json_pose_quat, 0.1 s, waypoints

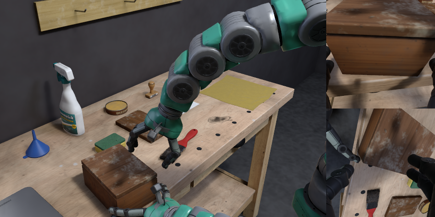R 597 -242 169, 33 -15 -93, 84 -40 36, 79, tips 0 -49 146, 12 47 147, -12 47 147. L 632 -208 40, 54 -77 -34, -82 -57 0, 126, tips 0 81 142, 12 -79 144, -12 -78 144. Camera 614 430 676, -7 -87 -48, -100 8 0
{"right": {"position": [0.597, -0.242, 0.169], "rotation": [0.155, 0.832, 0.524, 0.099], "gripper": 0.079, "thumb": [0.000, -0.049, 0.146], "index": [0.012, 0.047, 0.147], "middle": [-0.012, 0.047, 0.147]}, "left": {"position": [0.632, -0.208, 0.040], "rotation": [0.266, 0.726, -0.381, 0.508], "gripper": 0.126, "thumb": [0.000, 0.081, 0.142], "index": [0.012, -0.079, 0.144], "middle": [-0.012, -0.078, 0.144]}}

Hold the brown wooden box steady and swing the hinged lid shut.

{"right": {"position": [0.593, -0.249, 0.183], "rotation": [0.159, 0.831, 0.524, 0.100], "gripper": 0.099, "thumb": [0.000, -0.060, 0.146], "index": [0.012, 0.059, 0.147], "middle": [-0.012, 0.059, 0.147]}, "left": {"position": [0.625, -0.203, 0.046], "rotation": [0.263, 0.728, -0.381, 0.505], "thumb": [0.000, 0.089, 0.137], "index": [0.012, -0.089, 0.138], "middle": [-0.012, -0.087, 0.138]}}
